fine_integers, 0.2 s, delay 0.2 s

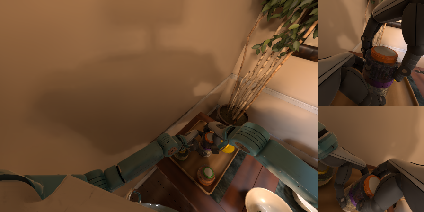R 436 -98 110, 0 0 -100, 91 41 0, 60, tips 15 9 124, 21 84 125, 4 85 125. L 435 -94 50, 0 -79 -62, -100 0 0, 61, tips 15 -9 124, 21 -85 125, 4 -85 125. Base. Camera 101 25 621, 65 22 -72, 31 -95 0
43567,-9838,11028,-16991,-26382,4,6024,1533,923,12434,2120,8440,12538,387,8454,12507,43549,-9373,5027,16772,-16832,8178,6079,1502,-943,12437,2088,-8519,12537,423,-8525,12507,0,0,0

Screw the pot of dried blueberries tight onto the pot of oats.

43826,-9890,10925,-23550,-20804,29,4551,1690,3715,12035,2023,6788,12388,486,7478,12411,43477,-9396,4987,16777,-16831,8185,4584,1622,-3645,12034,2053,-6557,12336,400,-7414,12317,-13,-7,0
